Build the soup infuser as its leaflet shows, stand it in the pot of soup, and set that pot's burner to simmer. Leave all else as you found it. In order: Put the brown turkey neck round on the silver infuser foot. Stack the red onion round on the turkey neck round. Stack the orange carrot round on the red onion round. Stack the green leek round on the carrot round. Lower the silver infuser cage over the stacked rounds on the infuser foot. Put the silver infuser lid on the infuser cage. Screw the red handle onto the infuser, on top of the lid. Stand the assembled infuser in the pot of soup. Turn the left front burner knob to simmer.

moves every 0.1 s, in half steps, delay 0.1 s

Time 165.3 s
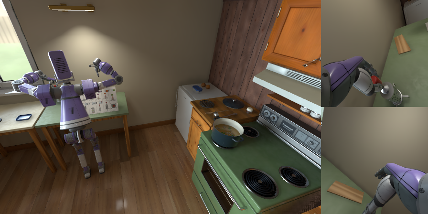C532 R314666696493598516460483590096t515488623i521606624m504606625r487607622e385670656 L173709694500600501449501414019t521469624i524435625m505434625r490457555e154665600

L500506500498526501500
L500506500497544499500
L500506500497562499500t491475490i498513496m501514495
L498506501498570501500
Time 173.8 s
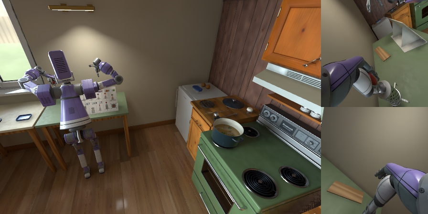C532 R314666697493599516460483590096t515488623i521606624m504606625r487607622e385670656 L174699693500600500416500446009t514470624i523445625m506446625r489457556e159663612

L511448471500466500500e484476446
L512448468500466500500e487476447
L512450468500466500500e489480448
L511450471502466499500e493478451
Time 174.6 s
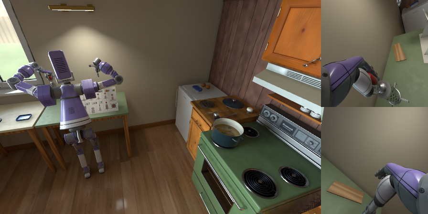C532 R314666696493598516460483590096t515488623i521606624m504606625r487607622e385670656 L178679680500600500455501411009t514470624i523445625m506446625r489457556e155655591

L512450468498466501500e502484471
L512448468500464500500i499507498m499511494e501490478
L512448468500464500500e501492482
L513450470499466498500e502492490
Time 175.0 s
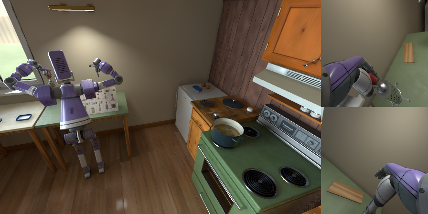C532 R314666696493598516460483590096t515488623i521606624m504606625r487607622e385670656 L181670674500600500480500402009t514470624i524445625m507446625r489457556e155652586

L513448470499466498500e504488494
L513450470498466501500e504488498
L513452470498468501500e504488505
L511462475498474501500e504490505
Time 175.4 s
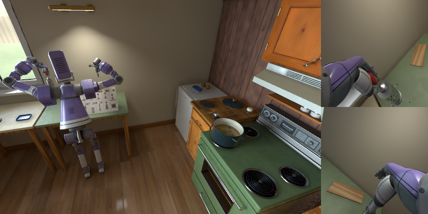C532 R314666696493598516460483590096t515488623i521606624m504606625r487607622e385670656 L183660667500600500505500400009t514470624i524445625m507446625r489457556e155650585

L508470483500480500500e502494505
L505482491500490500500e502494504
hold
L500494500
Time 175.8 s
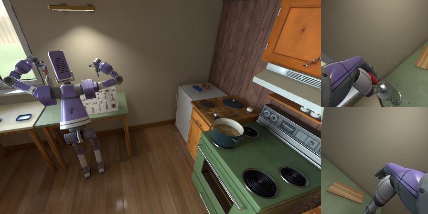C532 R314666696493598516460483590096t515488623i521606624m504606625r487607622e385669655 L184657665500600500515500401009t514470624i524445625m507446625r489457556e156649586

hold
Li498506498m498512493
hold
L502494499500498500500
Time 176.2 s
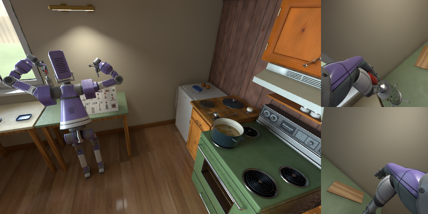C532 R314666696493598516460483590096t515488623i521606624m504606625r487607622e385670655 L184657665500600500514500401009t514470624i524445626m505446625r489457556e156649586

L502496499
hold
Lm500510494
hold
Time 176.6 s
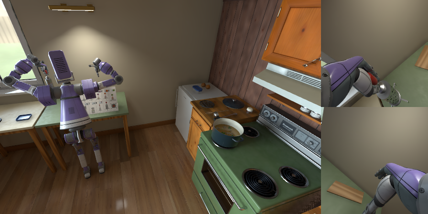C532 R314666696493598516460483590096t515488623i521606624m504606625r487607622e385670655 L184657665500600500515500401009t514470624i524445626m505446625r489457556e156649586

hold
hold
hold
hold
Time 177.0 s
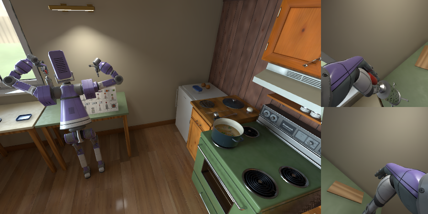C532 R314666696493598516460483590096t515488623i521606624m504606625r487607622e385670655 L184657665500600500515500401009t515469624i524445625m505446625r489457556e156649586

hold
B499499503
B494494512
B488488527
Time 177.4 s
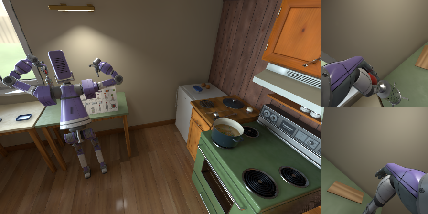C532 R313666697493599516459483590096t515488623i521606624m504606625r487607622e385670657 L183657663500600500517500401009t515469624i524445625m505446625r489457556e157649584

B481481542
B476475554
B472471563
B470468569
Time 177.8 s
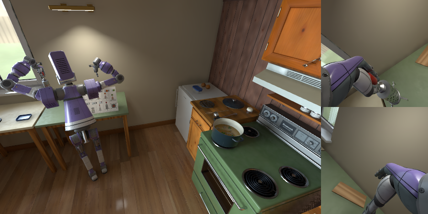C532 R309666696491599514446483582096t515488623i521606624m504606625r487607622e386669667 L186657643500600500532500405008t515469624i524445625m505446625r489457556e172649560

B468466572
Lt499486496m501511494 B469467570
B471468568
B475473560
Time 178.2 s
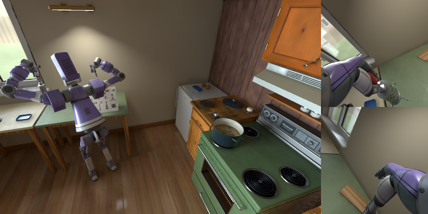C532 R304666693488598512430483569096t515488623i521606624m504606625r487607622e385669682 L195657615500600500551500414009t515469624i524445625m507446625r489457556e198649532

B479478549
B484484535
B490490521
B495496510
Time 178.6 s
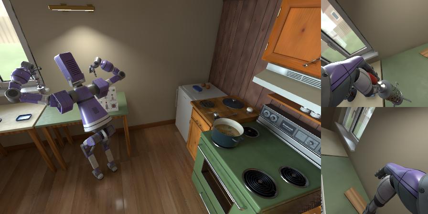C532 R301666692486598511422483560096t515488623i521606624m504606625r487607622e383670690 L202657602500600500561500421009t514469624i524445625m507446625r489457556e215649519

L497496499 B494499511
B486497523
B477493539
Lt500485495i499505498m498513492 B468489553
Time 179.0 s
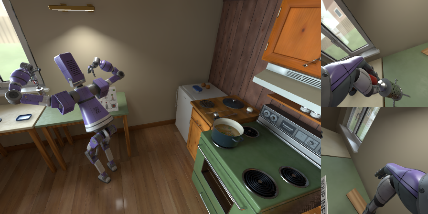C532 R297666688486599510418483555096t515488623i521606624m504606625r487607622e380670692 L204658592500600500566500425009t515470624i524446625m507446625r489457556e224649510

B462487562
B459486568
B458485571
B459485570
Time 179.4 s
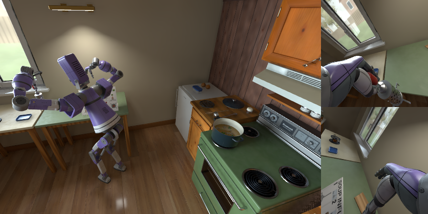C532 R293666675484599507409483537096t515488623i521606624m504606625r487607622e373669696 L222657562500600500580500440009t515470624i524446625m509446624r489457556e257649486

B462487565
B466489557
B473491546
B481494532
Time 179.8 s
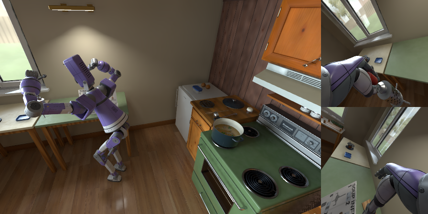C532 R293666664483598504404483520096t515488623i521606624m504606625r487607622e367669698 L243657539500600500589500455008t515470624i524446625m509447624r489457556e290649471

B490497517
Lt501485496m496512494 B496499508
B493500512
B485501524
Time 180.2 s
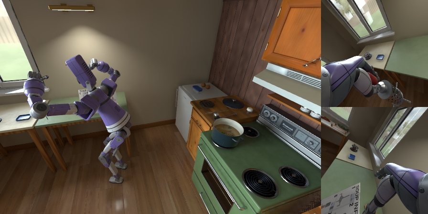C532 R291667661483599503403483516096t515488623i521606624m504606625r487607622e365670698 L247657534500600500591500459008t515469624i524446625m506447624r489457556e298649468

Lm499511494 B476501538
B467501550
B461501561
B458501566
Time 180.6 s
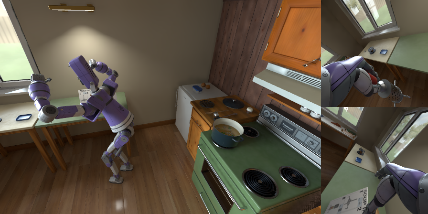C532 R292666646483599500402483502096t515488623i521606624m504606625r487607622e359670694 L267657515500600500596500472007t516469624i524446625m506447624r489457556e326649456

B454500572
B453500574
B453500576
B455500572
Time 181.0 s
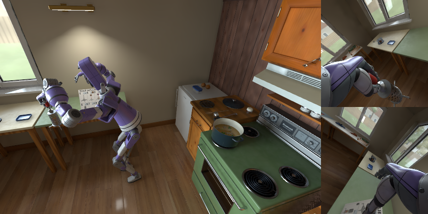C532 R297666625483598497404483480096t515488623i521606624m504606625r487607622e352669687 L301657492500600500600500494007t516469624i524446625m506447625r489457556e372649447

B457500568
Lt498486496 B462500560
B468500551
B475501540
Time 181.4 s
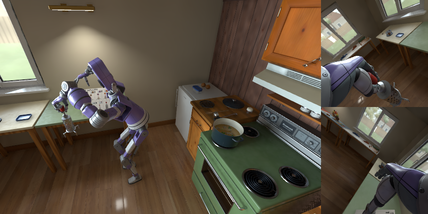C532 R305666609484598494409483463096t515488623i521606624m504606625r487607622e347669679 L334657478500600500599500513007t515469624i524446625m506447625r489457556e412649448

B483501527
B491500514
B496501508
B493505514
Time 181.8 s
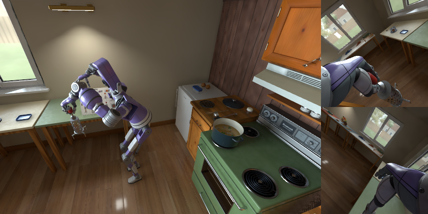C532 R308666604484598493411483457096t515488623i521606624m504606625r487607622e346670677 L344657476500600500598500518007t515469624i524446625m506447625r489457556e424649450

B484510529
B475513543
B468517555
B463519564
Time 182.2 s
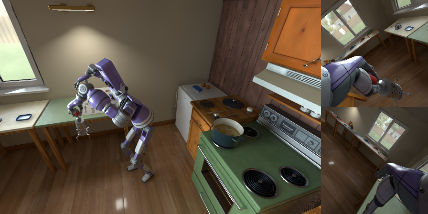C532 R316666590486599491417483447096t515488623i521606624m504606625r487607622e345670667 L367657466500600500595500530008t515469624i524446625m506447625r489457556e449649450

B459520571
B458521572
B459521570
B461519567
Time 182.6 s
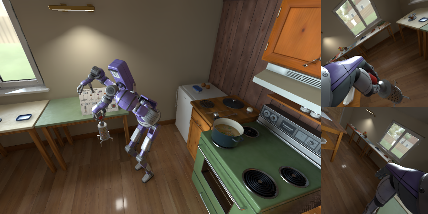C532 R335666567488599488430483430096t515488623i521606624m504606625r487607622e347669648 L412657457500600500587500550007t515469624i524446625m506447625r489457556e496649460

B466517561
B471515551
B478512538
B487507524
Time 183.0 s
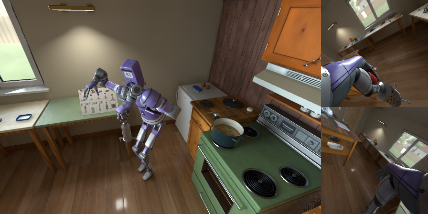C532 R352666554490598486442483420096t515488623i521606624m504606625r487607622e351669636 L445657458500600500578500563007t515469624i524446625m506447625r489457556e527649473

B495503511
B498503507
B496508514
B492515525
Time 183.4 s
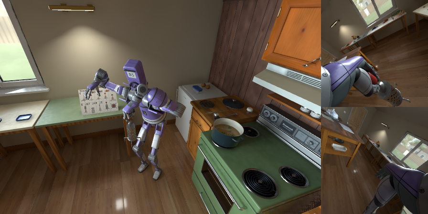C532 R355667550491599486445483418096t515488623i521606624m504606625r487607622e352670632 L451657457500600500575500566008t515469624i524446625m506446625r489457556e534649476

B488521536
B485525545
B482529552
B480531557
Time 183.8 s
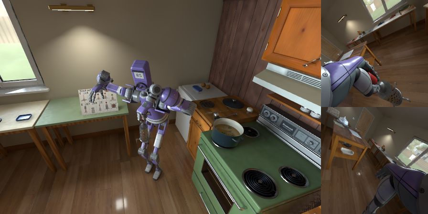C532 R373666535492599485456483412096t515488623i521606624m504606625r487607622e358670616 L480657455500600500566500575007t515469624i524446625m506447625r489457556e559649484

B479533561
B479534562
B479534562
B479532559
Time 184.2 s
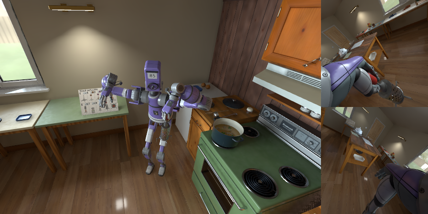C532 R401666517495599484474483405096t515488623i521606624m504606625r487607622e371669594 L521657460500600500551500586007t515469624i524446625m506447625r489457556e593649503

B481529554
B484526547
B487522540
B491516529
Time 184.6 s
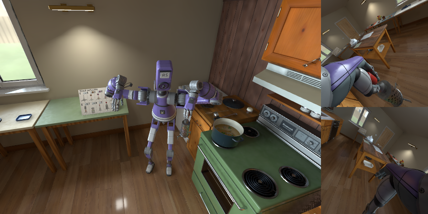C532 R425666508498598483488483402096t515488623i521606624m504606625r487607622e384669580 L553657469500600500538500593007t515468624i524446625m506447625r489457556e617649522

B494510520
B497505509
B500503505
B501506510
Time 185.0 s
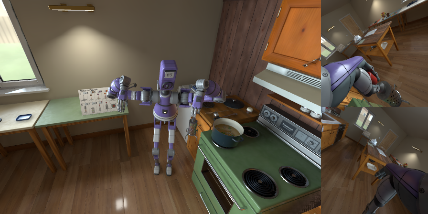C532 R431666506498598483492483402096t515488623i521606624m504606625r487607622e388670576 L560657472500600500534500594007t515469624i524446625m506447625r489457556e623649528

B500512520
B500519529
B499524537
B499529544
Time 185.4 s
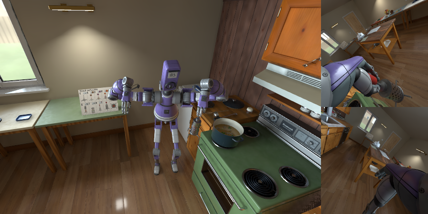C532 R445666498500598483500483402096t515488623i521606624m504606625r487607622e397670565 L577657475500600500526500597007t515469624i524446625m506447625r489457556e635649536

B499531548
B499533553
B499535557
B499536557
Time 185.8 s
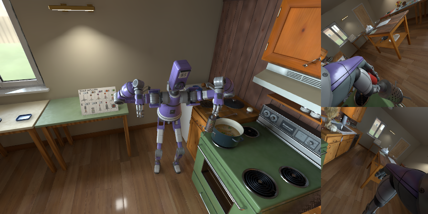C532 R474666488503599483515483403096t515488623i521606624m504606625r487607622e416670546 L608657486500600500511500599007t515469624i524446625m506447625r489457556e656649555

B499536557
B499535555
B499532552
B499528546
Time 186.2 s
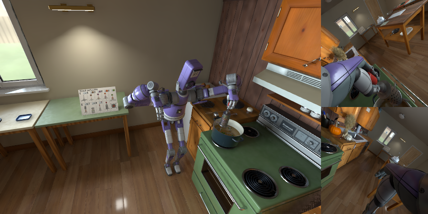C532 R508666482505599484531483407096t515488623i521606624m504606625r487607622e440669530 L640657503500600500494500600007t515469624i524446625m506447625r489457556e675649579

B499525540
B500521533
B500515524
B500509515
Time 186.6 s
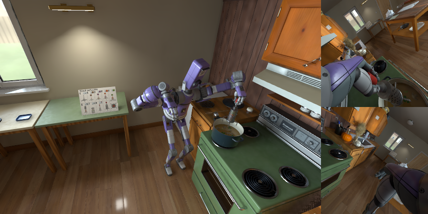C532 R528666482507599484541483410096t515488623i521606624m504606625r487607622e455669522 L658657516500600500483500599007t514469624i524446625m506447625r489457556e684649595

B500504507
hold
hold
hold
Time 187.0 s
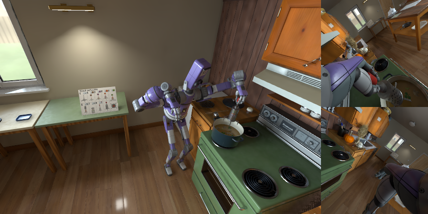C532 R529666482507598484542483411096t515488623i521606624m504606625r487607622e457670521 L658657517500600500482500598007t515469624i524446625m506447625r489457556e685649596

hold
hold
hold
hold
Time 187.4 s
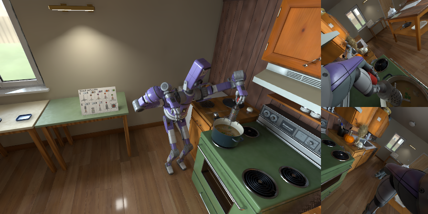C532 R530666482507598484542483411096t515488623i521606624m504606625r487607622e457670521 L659657517500600500482500598007t514469624i524446625m506447625r489457556e685649596

hold
hold
hold
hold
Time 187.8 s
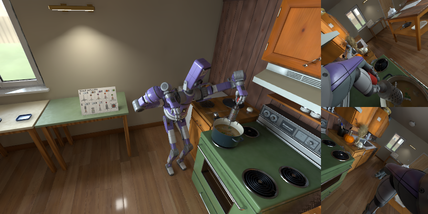C532 R530666482507598484542483411096t515488623i521606624m504606625r487607622e457670521 L659657517500600500482500598007t514469624i524446625m506447625r489457556e685649596

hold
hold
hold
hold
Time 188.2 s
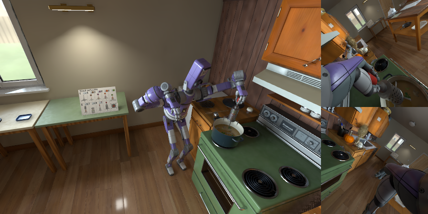C532 R530666482507598484542483411096t515488623i521606624m504606625r487607622e457670521 L659657517500600500482500598007t514469624i524446625m506447625r489457556e685649596

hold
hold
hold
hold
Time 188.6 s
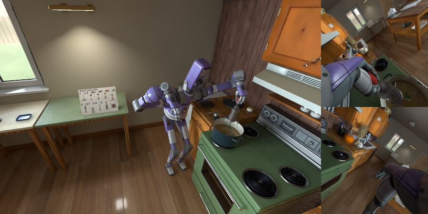C532 R530666482507598484542483411096t515488623i521606624m504606625r487607622e457670521 L659657517500600500482500598007t514469624i524446625m506447625r489457556e685649596

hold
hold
R500510500e503512497 L500506500e506524480
R499528498e505530491 L499524498503500501500e512560459
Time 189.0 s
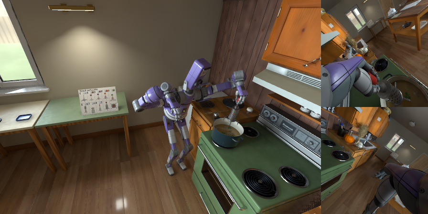C532 R530667482507598484542483411096t515488623i521606624m504606625r487607622e457670521 L659658517500600499482501598007t514469624i524446625m506447625r489457556e685651595

R501544497503500501500e507548486 L501542497e512582449
R499550498e504554489 L499544498e511584451
R498552501e501554497 L498544501e508582455
R497550503e498550501 L497540503e504578456
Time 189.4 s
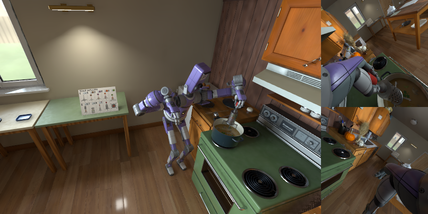C532 R530678481507599486542484411096t515488623i521606624m504606625r487607622e458682519 L659669516500600501482499598007t515469624i524446625m506447625r489457556e688670585

R500536504497500499500e503546492 L497528503e501566458
R499524503e511544480 L497516503497500499500e498552457
Re511526480 Le497534469
R498500501
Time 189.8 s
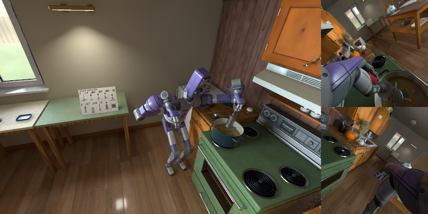C532 R530684482507599484542483411096t515488623i521606624m504606625r487607622e459690516 L659675517500600500482500598007t515469624i524446625m506447625r489457556e688682578

hold
hold
hold
hold
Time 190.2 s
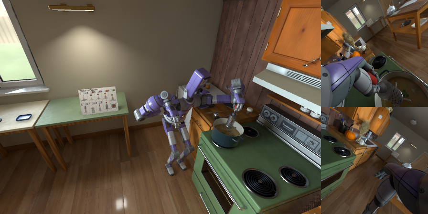C532 R530684482507599484542483411096t515488623i521606624m504606625r487607622e459690516 L659674517500600500482500598007t514469624i524446625m506447625r489457556e688682578

hold
L491512504498500496500
L481530506497500493500e507504525
Re498500501 L477548506497500493500e514504544
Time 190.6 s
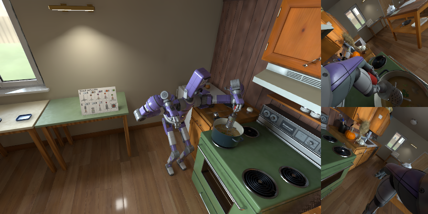C532 R530684482507599484542483411096t515488623i521606624m504606625r487607622e459690517 L657678517503600499482502598007t514469624i524446625m506447625r489457556e689683580

L478556506495500494500e510512542
L486560504e509522533
L495556502499500498500
L496552502
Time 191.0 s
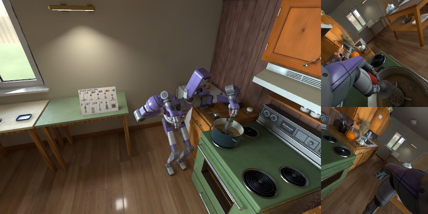C532 R530684482507599484542483411096t515488623i521606624m504606625r487607622e460690516 L654692518507600496482505598007t514468624i524446625m506447625r489457556e691687588

L498546501
L500538500
L500532500
L499522503
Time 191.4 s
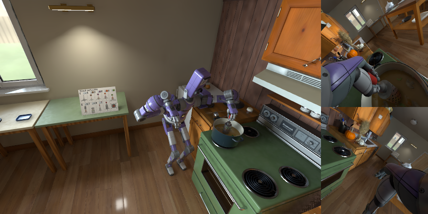C532 R530684482507599484542483411096t515488623i521606624m504606625r487607622e460690516 L654702518507600496482505598007t514468624i524446625m506447625r489457556e691691592

L499514503
L500504500
L500500500
hold
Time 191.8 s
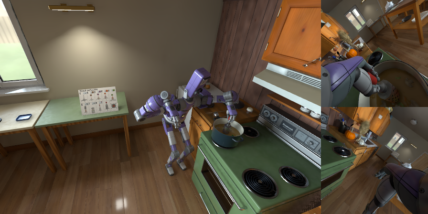C532 R530684482507599484542483411096t515488623i521606624m504606625r487607622e460690516 L654704518507600496482505598007t514468624i524446625m506447625r489457556e691692593

hold
hold
L500504500t500493498i499502499m499506497
Lt500499500i500501500m500501500
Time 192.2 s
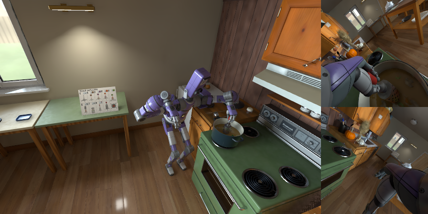C532 R530684482507599484542483411096t515488623i521606624m504606625r487607622e460690516 L654704518507600496482505598006t514468624i524446625m506447624r489457556e691692593

L499502503500500500500t500501500i500499500m500499500
Lt500502500i500498500m501498500
L500502500t500502500i500498500m500498500
Lt500503500i500497500m500497500
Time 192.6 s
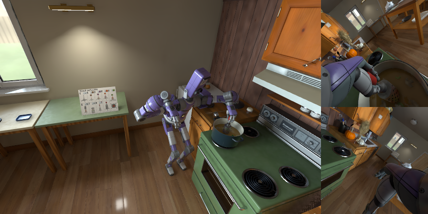C532 R530684482507599484542483411096t515488623i521606624m504606625r487607622e460690516 L654705518507600496482505598011t514470624i524444625m506445625r489457556e691693594

Lt500508500i501487500m500486500r500502504
Lt500513500i500483500m500481500
Lt501517500i500480500m500479500r501502508
Lt501513500i499485500m500486500r501501507
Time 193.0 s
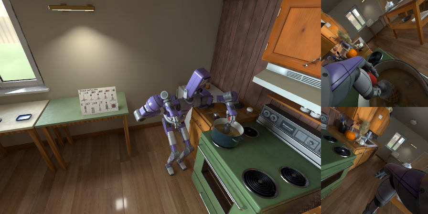C532 R530684482507599484542483411096t515488623i521606624m504606625r487607622e460690516 L654705518507600496482505598041t514482624i524427625m506426625r489459560e691693594

Lt501507500r501500507
Lt500501500r500500506
Lr500500505
hold
